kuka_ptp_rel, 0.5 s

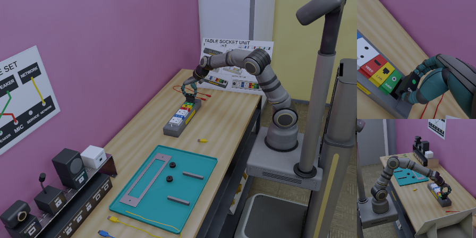R joints -12 23 -38 95 44 37 -48, 562 -120 97, 1 -1 -100, 100 0 1, 44, tips 12 11 105, 17 67 106, 4 68 105. Torso joints 444. Base. Camera -51 1167 900, 40 -73 -56, -90 -42 -10

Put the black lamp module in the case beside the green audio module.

PTP_REL {A1 1.78, A2 1.14, A3 2.80, A4 2.80, A5 3.47, A6 -4.22, A7 -4.12}
GRIP(29.0)
SET_thumb({thumb_x 1.2, thumb_y 0.0, thumb_z -0.1})
SET_index({index_x 0.6, index_y 1.0, index_z -0.8})
